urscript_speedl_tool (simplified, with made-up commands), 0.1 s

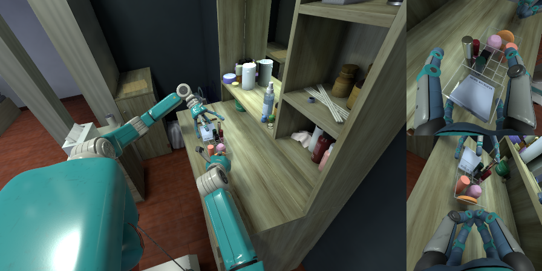R 8 534 483, 14 50 85, 98 3 -18, 2, tips 0 -8 123, 7 0 124, 0 7 124, -7 0 124. L -27 551 704, 52 66 -55, -17 -54 -82, 126, tips 0 73 123, 73 0 123, 0 -71 124, -73 0 123. Camera 619, -7 65 76, 99 11 0

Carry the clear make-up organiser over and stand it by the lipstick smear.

right: speedl(in_tool([-0.054, -0.018, 0.110, 0.00, 0.00, 0.00]), a=5)
right: rq_move(255)
right: set_thumb([0.000, 0.000, 0.000])
right: set_index([0.000, 0.000, 0.000])
right: set_middle([0.000, 0.000, 0.000])
right: set_ring([0.000, 0.000, 0.000])
left: speedl(in_tool([-0.007, -0.022, -0.020, 0.00, 0.00, 0.00]), a=5)
left: rq_move(0)
left: set_thumb([0.000, 0.000, 0.000])
left: set_index([0.000, 0.000, 0.000])
left: set_middle([0.000, 0.000, 0.000])
left: set_ring([0.000, 0.000, 0.000])
